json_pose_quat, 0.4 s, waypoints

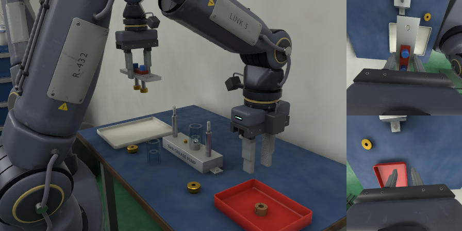R 472 -196 67, 0 0 -100, 98 22 0, 38. L 345 221 183, 0 0 -100, -98 -22 0, 43. Base. Camera 130 -674 367, 31 89 -33, 94 -34 -3
{"right": {"position": [0.472, -0.196, 0.067], "rotation": [0.000, -0.625, -0.780, 0.001], "gripper": 0.038}, "left": {"position": [0.345, 0.221, 0.183], "rotation": [0.000, 0.781, -0.625, 0.000], "gripper": 0.043}, "base": [0.000, 0.000, 0.000]}

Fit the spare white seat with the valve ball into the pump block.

{"right": {"position": [0.541, -0.057, 0.072], "rotation": [0.000, -0.625, -0.780, 0.000]}, "left": {"position": [0.345, 0.221, 0.184], "gripper": 0.025}}
